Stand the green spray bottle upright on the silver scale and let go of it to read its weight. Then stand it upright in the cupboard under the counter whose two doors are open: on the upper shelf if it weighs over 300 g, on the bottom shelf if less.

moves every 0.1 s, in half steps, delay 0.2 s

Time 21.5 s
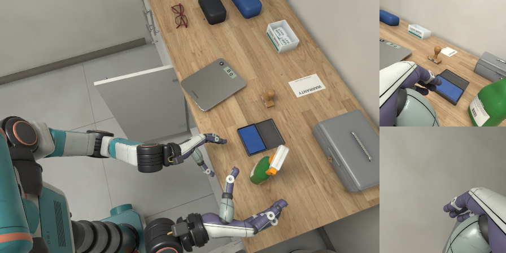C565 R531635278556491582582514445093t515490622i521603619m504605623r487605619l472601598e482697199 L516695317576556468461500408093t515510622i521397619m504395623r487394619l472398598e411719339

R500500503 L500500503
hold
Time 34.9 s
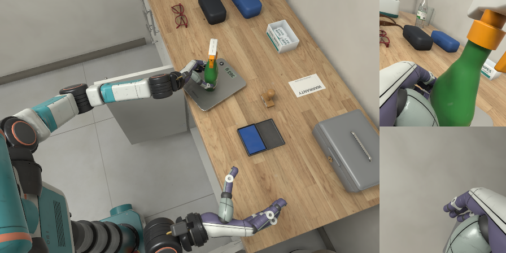C565 R532635279556492582583514445093t515490622i521603619m504605623r487605619l472601598e482697200 L515702400584554498498500400074t513494623i520404621m503405623r488408619l472410604e395699375

L499450499
L497464500
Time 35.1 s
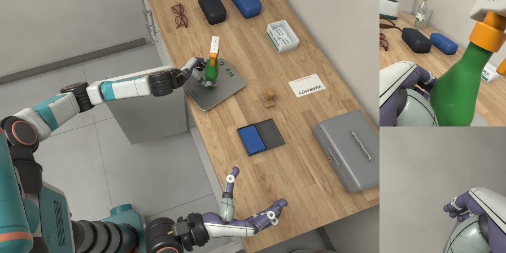C565 R532635279556492582582514445093t515490622i521603619m504605623r487605619l472601598e482697199 L516697400584554498498500400074t513494623i520404621m503405623r487409619l472412604e396696376

hold
L497492500
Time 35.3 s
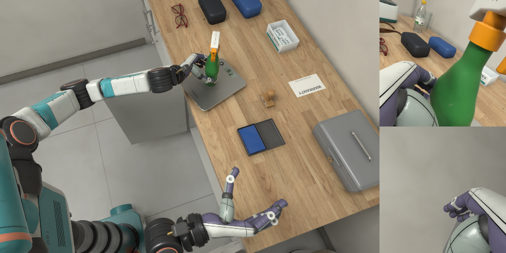C565 R532635279556492582582514445093t515490622i521603619m504605623r487605619l472601598e482697199 L516694400584554498498500400074t514494623i520404621m503405623r487410619l472412604e397695377

hold
hold
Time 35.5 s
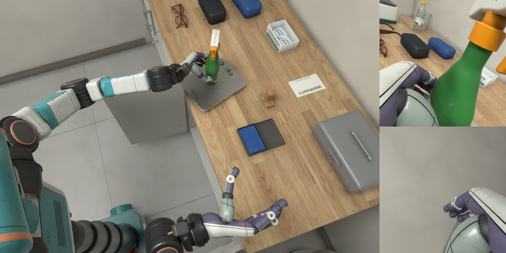C565 R532635279556492582582514445093t515490622i521603619m504605623r487605619l472601598e482697199 L516693400584554498498500400074t514494623i520404621m503405623r487410619l472412604e397695377

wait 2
L496494499
hold
Lt506451483r500507500
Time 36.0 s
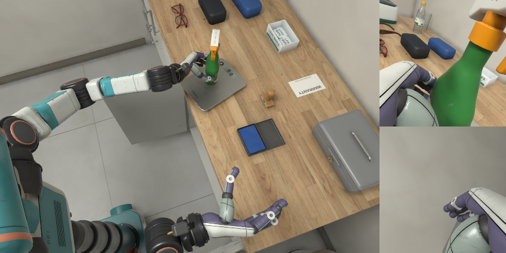C565 R532635279556492582582514445093t515490622i521603619m504605623r487605619l472601598e482697199 L515693400584554498498500400074t514494623i520404621m503405623r487410619l472412604e397695378

hold
hold
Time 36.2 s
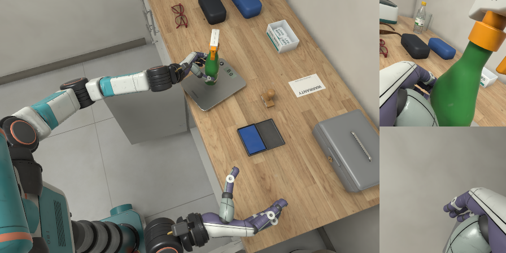C565 R531635279556492582583514445093t515490622i521603619m504605623r487605619l472601598e482697199 L515693400584554498498500400074t514493623i520404621m503405623r487410619l472412604e397695378

L490498493
L479500487
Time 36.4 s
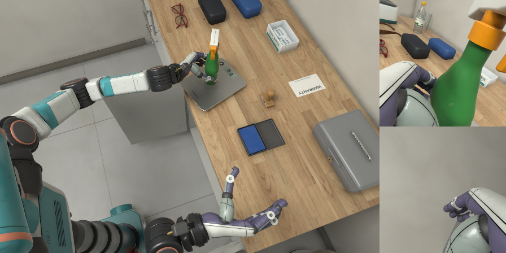C565 R532635279556492582583514445093t515490622i521603619m504605623r487605619l472601598e482697199 L515693399584554498498500400074t515493623i520404621m503405623r487411619l472412604e397695378

L462502476
L445504464
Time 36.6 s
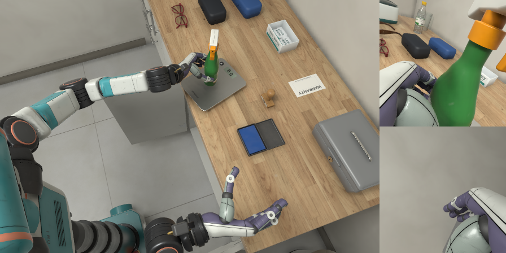C565 R532635279556492582583514445093t515490622i521603619m504605623r487605619l472601598e482697199 L513693398584554498498500400074t515493623i520404621m503405623r487411619l472412604e395695377

L431510453e435500502
L424512446e428496501
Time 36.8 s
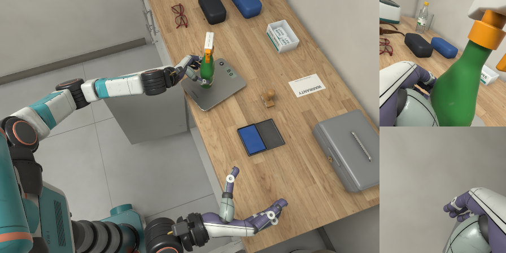C565 R532635279556492582583514445093t515490622i521603619m504605623r487605619l472601598e482697199 L507694394584554498498500400074t516493623i520404621m503405623r487411619l472412604e389696377

L423518444e428500492
L424524443e429502485
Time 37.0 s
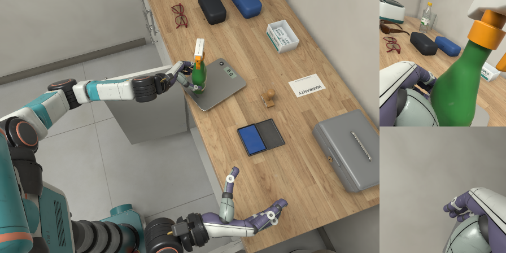C565 R532635279556492582583514445093t515490622i521603619m504605623r487605619l472601598e482697200 L499696389584554499498500400074t516493623i520404621m503405623r487411619l472412604e381696377

L428534441e432506480
L438546446t503451483i501525502r501505501
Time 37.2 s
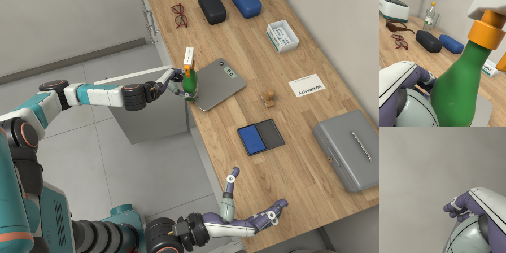C565 R531635278556491582582514445093t515490622i521603619m504605623r487605619l472601598e482697199 L491699382584554498498500400074t516493623i520404621m503405623r487411619l472412604e373696376

L452562454
L464574460r501506501e454524459
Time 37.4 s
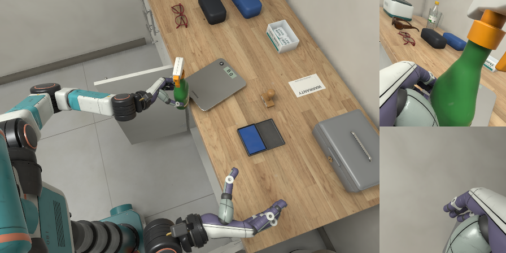C565 R531635279556492582582514445093t515490622i521603619m504605623r487605619l472601598e482697199 L484704376584554499498500400074t516493623i520404621m503405623r487411619l472412604e366698372

L475584466e466526457
L486590472t504451484m502525498r500505500e478530455
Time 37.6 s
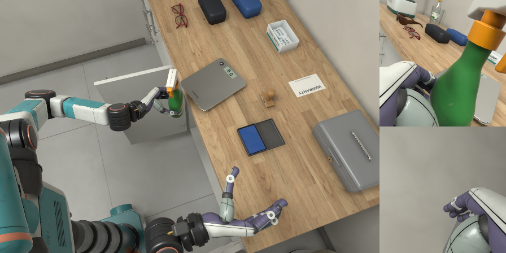C565 R531635279556492582583514445093t515490622i521603619m504605623r487605619l472601598e482697200 L479715371584554499498501400074t515493623i520404621m503405623r487410620l472412604e361700368

L495592474e488532453
L499592476e493532453
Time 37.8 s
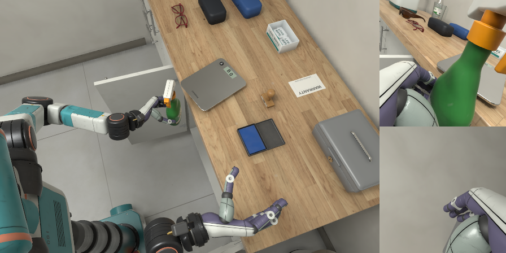C565 R532635279556492582583514445093t515490622i521603619m504605623r487605619l472601598e482697200 L478723369584554499498501400074t514493623i520404621m504405623r487410620l472412604e358704362

L500592475e499532453
L500590475e502532453
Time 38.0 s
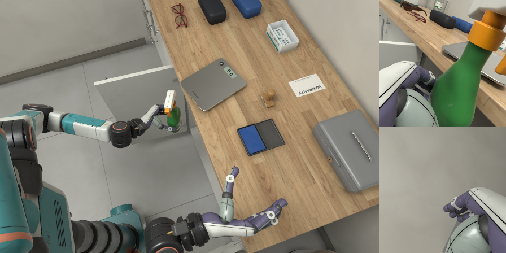C565 R531635279556492582583514445093t515490622i521603619m504605623r487605619l472601598e482697200 L478734366584554499498501400074t514493623i521404621m504405623r487410619l472412604e358708357

L500590475e506530452
L500588475e509528452
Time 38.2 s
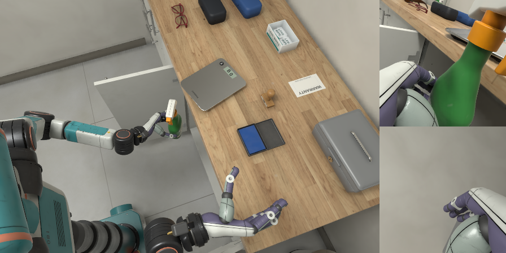C565 R531635279556492582583514445093t515490622i521603619m504605623r487605619l472601598e482697200 L479744363584554499498501400074t514493623i521404621m504405623r487410619l472412604e358711352

L500578475e510524459
L500564477
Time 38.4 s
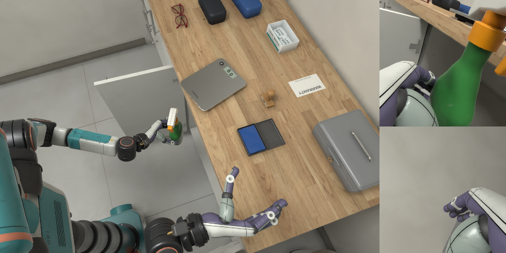C565 R531635279556492582583514445093t515490622i521603619m504605623r487605619l472601598e482697200 L479755361584554498498501400074t514493623i521404621m504405623r487410619l472412604e359715346

L500542486t506451483i499524502m500526497r501506500
L500524492499502501500
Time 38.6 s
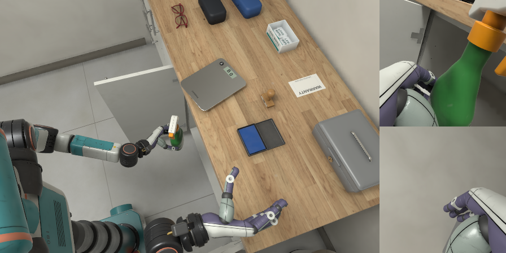C565 R532635279556492582582514445093t515490622i521603619m504605623r487605619l472601598e482697199 L479764358584554498498500400074t513493623i521404621m504405623r487410619l472412604e360717342

L500510497
L499500499500500500500
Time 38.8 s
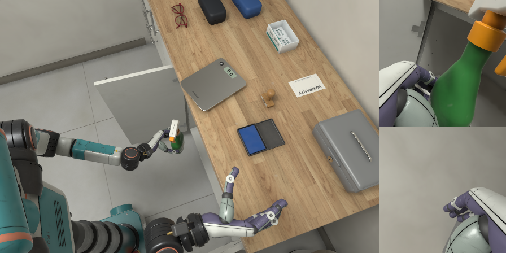C565 R531635279556492582582514445093t515490622i521603619m504605623r487605619l472601598e482697199 L479766357584554498497500400074t514493623i520404621m504405623r487411619l472412604e361718340

hold
L497496500
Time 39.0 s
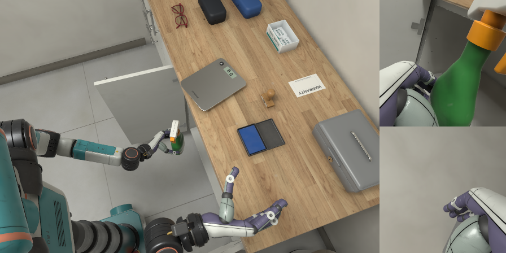C565 R532635279556492582583514445093t515490622i521603619m504605623r487605619l472601598e482697199 L479766357584554498497500400074t514493623i520403621m504405623r487411619l472412604e361718340

hold
hold
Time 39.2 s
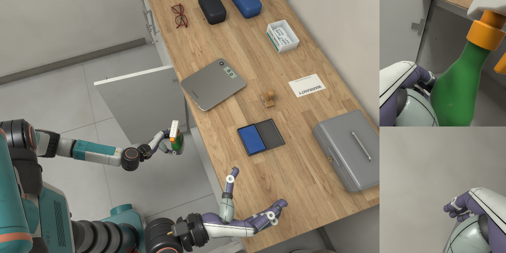C565 R532635279556492582582514445093t515490622i521603619m504605623r487605619l472601598e482697199 L479766357584554498497500400074t515493623i520403621m504405623r487411619l472412604e361718340

R497498497 L497496500
L497496503
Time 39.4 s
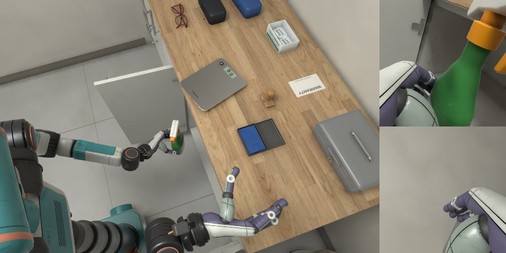C565 R531635279556491583583514446093t515490622i521603619m504605623r487605619l472601598e482697200 L479766357584554498497500400074t515493623i520403621m504405623r487411619l472412604e361718340

R501500499 L500498503
hold
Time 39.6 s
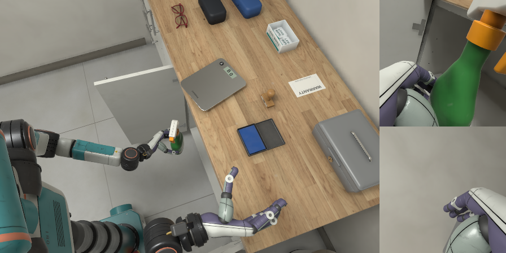C565 R532635279556492582583514445093t515490622i521603619m504605623r487605619l472601598e482697199 L479766358584554498497500400074t515493623i520403621m504405623r487411619l472412604e360718340

L500496497
hold
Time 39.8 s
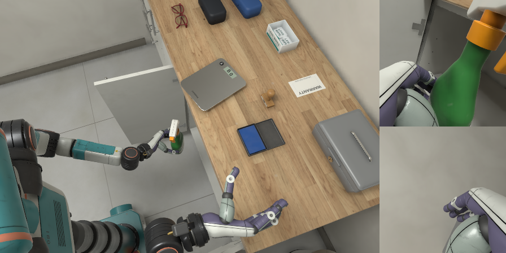C565 R532635279556492582582514445093t515490622i521603619m504605623r487605619l472601598e482697199 L479766358584554498497500400074t515493623i520403621m504405623r487411619l472412604e361718340

R499498499 L499498499
R497496500 L497502500e493514470
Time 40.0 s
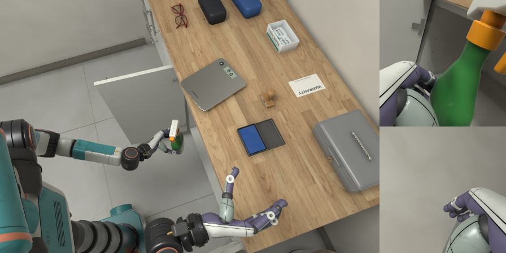C565 R532635279556492582582514445093t515490622i521603619m504605623r487605619l472601598e482697199 L479766357584554498497500400074t515493623i520403621m504405623r487411619l472412604e361718340

Re511502503 L497508500e489526449
Re514504506 L497514500e492530446
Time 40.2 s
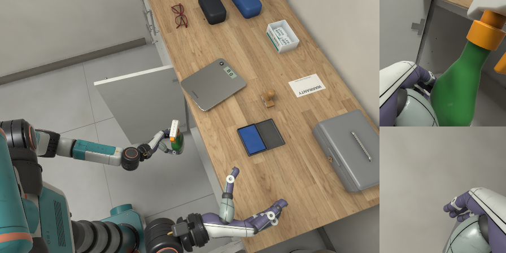C565 R531635279556492582582514445093t515490622i521603619m504605623r487605619l472601598e482697200 L479767357584554498497500400074t515493623i520403621m504405623r487411619l472412604e360719337

Re518508510 L497518500e495534449
Re521510516 L497524500e498538449
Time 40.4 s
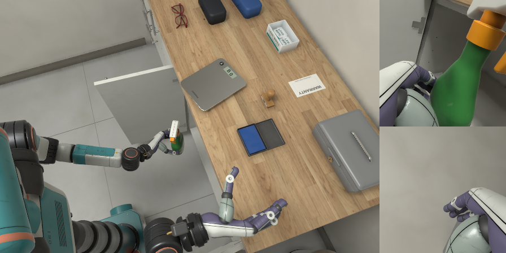C565 R531635279556492582582514445093t515490622i521603619m504605623r487605619l472601598e484698200 L479769357584554498497500400074t515493623i520403621m504405623r487411619l472412604e360723331

Re522512517 L499528499e502542448
Re527512519 L499532499e505544448
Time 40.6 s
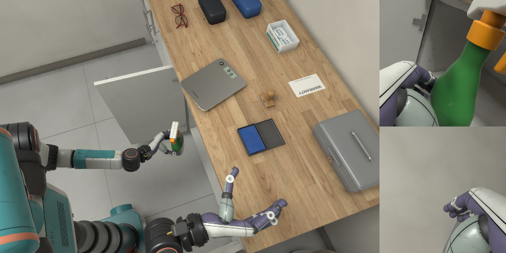C565 R531635279556492582582514445093t515490622i521603619m504605623r487605619l472601598e486699202 L479772357584554498497500400074t515493623i520403621m504405623r487411619l472412604e359727326

R499496499e528512520 L499534499e506544449
Re527512521 L500536500e509544449
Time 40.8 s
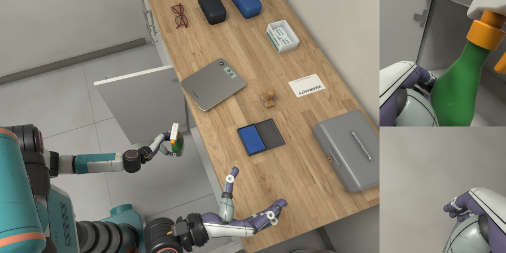C565 R531635279556492582582514445093t515490622i521603619m504605623r487605619l472601598e489700204 L479776357584554497497500400074t515493623i520403621m504405623r487411619l472412604e360732320

Re527512521 L499536501e512542449
Re527510521 L497538500e513542451
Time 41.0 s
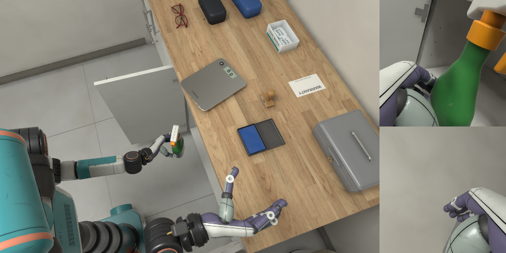C565 R531635279556492582583514445093t515490622i521603619m504605623r487605619l472601598e492702206 L479781357584554498497500400074t515493623i520403621m504405623r487411619l472412604e361737314

Re527510521 L499538499e513540453
Re525508520 L499536499e515540458
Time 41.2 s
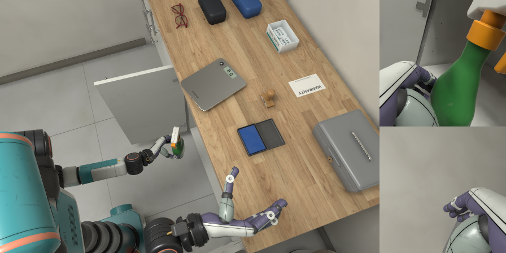C565 R531635279556492582582514445093t515490622i521603619m504605623r487605619l472601598e495703209 L479785357584554498497500400074t515493623i520403621m504405623r487411619l472412604e362741309

Re525508520 L500532500e514538463
Re525508520 L500530500500498500500e514538466
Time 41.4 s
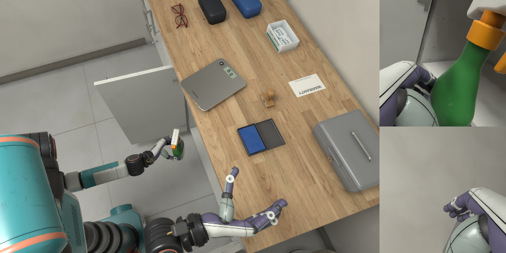C565 R531635279556492582582514445093t515490622i521603619m504605623r487605619l472601598e498704211 L479790357584554497497500400074t515493623i520403621m504405623r487411619l472412604e364746304

R500500500e522506517 L500526500e513534468
Re517504514 L499522499e513526470
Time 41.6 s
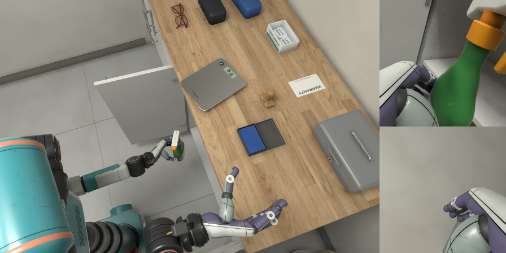C565 R531635279556492582583514445093t515490622i521603619m504605623r487605619l472601598e501705213 L479794357584554498498500400074t515493623i520403621m504405623r487411619l472412604e366750300

Re513504510 L500516500e513518473
L500512500e514514475
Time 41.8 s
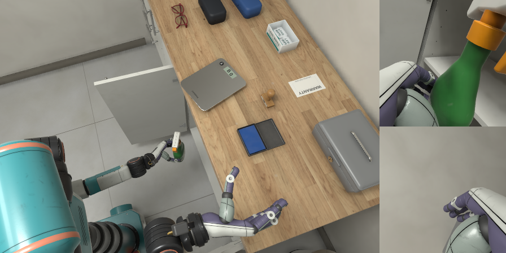C565 R532635279556492582582514445093t515490622i521603619m504605623r487605619l472601598e503705215 L479797357584554498498500400074t515493623i520403621m504405623r487411619l472412604e367753297

L499506499e513508476
Le511502480
